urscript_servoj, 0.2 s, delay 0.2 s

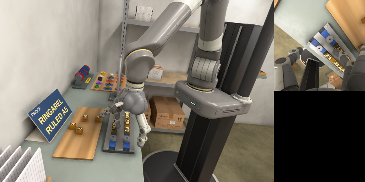R joints -33 23 -16 117 -5 48 68, 505 152 67, 1 -2 -100, 38 -92 2, 100, tips 0 -68 176, 30 125 156, 0 56 178, -30 125 157. Torso joints 683. Base. Camera 726 636 463, -40 -83 -39, -91 38 13
servoj([-0.5843, 0.3965, -0.2816, 2.0390, -0.0914, 0.8441, 1.1824])
rq_move(87)
set_thumb([0.000, -0.068, 0.176])
set_index([0.030, 0.125, 0.156])
set_middle([0.000, 0.056, 0.178])
set_ring([-0.030, 0.125, 0.157])
set_torso([0.683])
set_base([0.000, 0.000, 0.0000])

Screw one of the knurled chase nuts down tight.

servoj([-0.4141, 0.3714, -0.0878, 2.0617, -0.1840, 0.7983, 0.4286])
rq_move(139)
set_thumb([0.000, -0.054, 0.176])
set_middle([0.000, 0.037, 0.178])
set_ring([-0.030, 0.124, 0.157])
